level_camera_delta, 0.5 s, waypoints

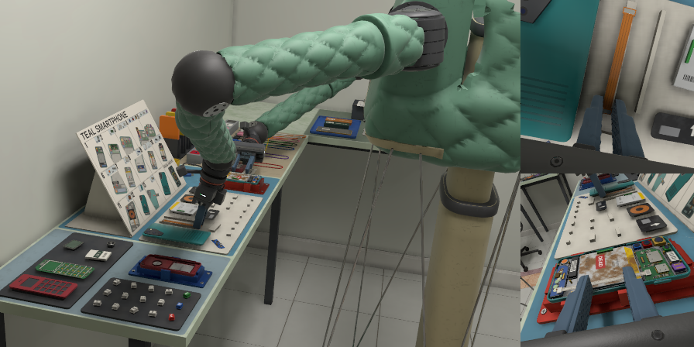R -20 677 1961, -21 33 -92, -98 0 22, 35. L -120 698 1555, -24 97 5, 23 0 97, 12. Base. Camera 723, 2 33 94, 100 -7 0

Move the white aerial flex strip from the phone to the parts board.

R501505501502500500499 L501501502500500500518 B500500500
